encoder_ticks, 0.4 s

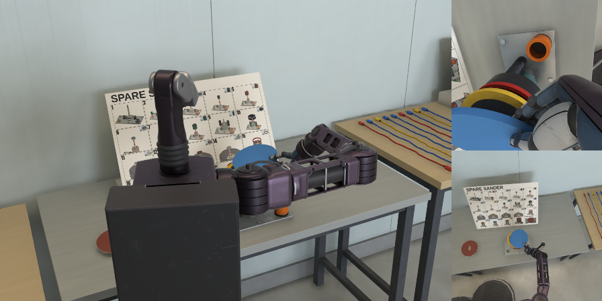R joints 81 72 -89 82 130 -56 115, 547 -292 215, 50 86 -11, -5 -10 -99, 4, tips 13 28 105, 23 42 105, 5 47 105, -8 36 47, -19 35 43. Torso joints 695. Base. Camera -949 -51 952, 91 -6 -42, -8 -100 -4
2975,2863,1036,2986,3523,1413,3360,4,13,28,105,23,42,105,5,47,105,-8,36,47,-19,35,43,695,0,0,2048

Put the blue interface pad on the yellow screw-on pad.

2964,2861,1037,2976,3530,1415,3345,0,17,53,95,17,31,100,5,39,102,-9,36,47,-18,35,43,695,0,0,2048
